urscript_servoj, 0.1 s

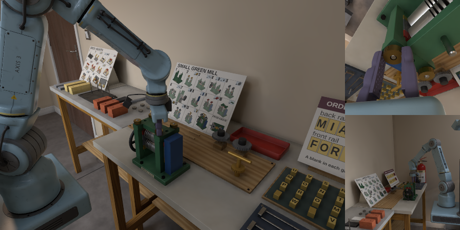R joints 41 14 14 119 -19 56 -4, 409 -192 1033, 0 1 -100, 57 82 0, 23. Torso joints 518. Base. Camera 0 -670 1369, 64 64 -42, 71 -71 -1
servoj([0.7131, 0.2431, 0.2441, 2.0717, -0.3315, 0.9772, -0.0771])
rq_move(172)
set_torso([0.518])
set_base([0.000, 0.000, 0.0000])

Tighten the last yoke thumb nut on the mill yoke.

servoj([0.6409, 0.2481, 0.1523, 2.0587, -0.2926, 0.9814, 0.3398])
rq_move(201)
set_base([0.000, 0.000, 0.0002])
